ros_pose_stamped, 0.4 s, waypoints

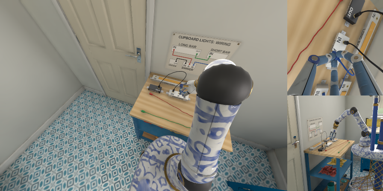R 526 78 105, 20 35 -91, 98 -9 18, 5, tips 0 -7 144, 12 4 146, -11 3 146. Base. Camera 8 179 661, 55 22 -80, 37 -93 0
pose: {position: {x: 0.5261, y: 0.0784, z: 0.1051}, orientation: {x: -0.712, y: -0.671, z: -0.198, w: 0.061}}
gripper: {position: 0.0055}
thumb: {thumb_x: 0.0000, thumb_y: -0.0072, thumb_z: 0.1442}
index: {index_x: 0.0124, index_y: 0.0042, index_z: 0.1462}
middle: {middle_x: -0.0114, middle_y: 0.0034, middle_z: 0.1459}
base: {forward: 0.0000, left: 0.0000, turn_left: 0.000}

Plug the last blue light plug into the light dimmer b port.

pose: {position: {x: 0.5545, y: 0.0526, z: 0.1044}, orientation: {x: -0.588, y: -0.759, z: -0.258, w: -0.107}}
gripper: {position: 0.0000}
thumb: {thumb_x: 0.0000, thumb_y: -0.0013, thumb_z: 0.1411}
index: {index_x: -0.0013, index_y: -0.0004, index_z: 0.1392}
middle: {middle_x: 0.0016, middle_y: -0.0014, middle_z: 0.1390}
